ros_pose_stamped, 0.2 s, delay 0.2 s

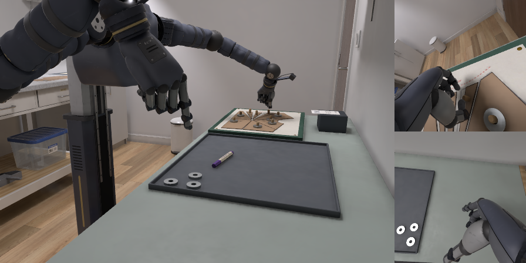R 426 -456 255, -26 48 -84, 88 -23 -41, 72, tips 15 -12 123, 15 106 124, 6 44 75, -10 40 66, -21 39 60. L 442 691 48, 0 0 -100, 36 -93 0, 11, tips 17 -28 106, 18 -66 107, 7 -43 74, -10 -40 66, -21 -39 60. Base. Camera 687 -977 363, -34 90 -26, 94 35 0
right_pose: {position: {x: 0.4259, y: -0.4557, z: 0.2546}, orientation: {x: -0.784, y: -0.552, z: -0.031, w: 0.282}}
right_gripper: {position: 0.0719}
right_thumb: {thumb_x: 0.0151, thumb_y: -0.0123, thumb_z: 0.1230}
right_index: {index_x: 0.0154, index_y: 0.1056, index_z: 0.1238}
right_middle: {middle_x: 0.0060, middle_y: 0.0437, middle_z: 0.0746}
right_ring: {ring_x: -0.0097, ring_y: 0.0398, ring_z: 0.0662}
right_little: {little_x: -0.0215, little_y: 0.0390, little_z: 0.0599}
left_pose: {position: {x: 0.4422, y: 0.6914, z: 0.0482}, orientation: {x: 0.983, y: 0.185, z: -0.002, w: 0.001}}
left_gripper: {position: 0.0112}
left_thumb: {thumb_x: 0.0170, thumb_y: -0.0283, thumb_z: 0.1061}
left_index: {index_x: 0.0177, index_y: -0.0657, index_z: 0.1074}
left_middle: {middle_x: 0.0065, middle_y: -0.0434, middle_z: 0.0744}
left_ring: {ring_x: -0.0098, ring_y: -0.0404, ring_z: 0.0664}
left_little: {little_x: -0.0207, little_y: -0.0390, little_z: 0.0597}
base: {forward: 0.0000, left: 0.0000, turn_left: 0.000}

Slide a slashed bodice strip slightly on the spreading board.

right_pose: {position: {x: 0.4257, y: -0.4558, z: 0.2547}, orientation: {x: -0.784, y: -0.552, z: -0.031, w: 0.282}}
right_thumb: {thumb_x: 0.0149, thumb_y: -0.0120, thumb_z: 0.1231}
right_index: {index_x: 0.0154, index_y: 0.1057, index_z: 0.1241}
right_middle: {middle_x: 0.0059, middle_y: 0.0434, middle_z: 0.0746}
right_ring: {ring_x: -0.0098, ring_y: 0.0398, ring_z: 0.0661}
right_little: {little_x: -0.0213, little_y: 0.0390, little_z: 0.0598}
left_pose: {position: {x: 0.4424, y: 0.6908, z: 0.0329}, orientation: {x: 0.983, y: 0.184, z: -0.001, w: 0.000}}
left_gripper: {position: 0.0109}
left_thumb: {thumb_x: 0.0173, thumb_y: -0.0285, thumb_z: 0.1066}
left_index: {index_x: 0.0177, index_y: -0.0658, index_z: 0.1073}
left_middle: {middle_x: 0.0065, middle_y: -0.0441, middle_z: 0.0746}
left_ring: {ring_x: -0.0092, ring_y: -0.0404, ring_z: 0.0660}
left_little: {little_x: -0.0204, little_y: -0.0391, little_z: 0.0597}
base: {forward: 0.0000, left: 0.0001, turn_left: 0.000}
